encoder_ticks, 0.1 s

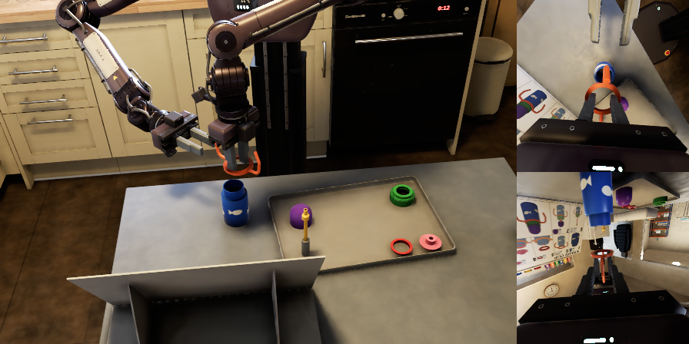R joints 27 67 -71 113 15 23 52, 469 -80 188, 50 87 0, -87 50 0, 30. L joints 108 7 -114 79 -72 21 42, 522 10 191, 0 1 -100, -87 50 0, 27. Torso joints 780. Base. Camera 1483 274 974, -75 -17 -63, -18 98 -5
2358,2808,1241,3336,2220,2308,2637,30,3276,2127,752,2947,1226,2290,2523,27,780,0,0,2048

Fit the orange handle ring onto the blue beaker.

2366,2795,1243,3327,2210,2304,2638,30,3276,2127,752,2946,1226,2290,2522,30,780,0,0,2048
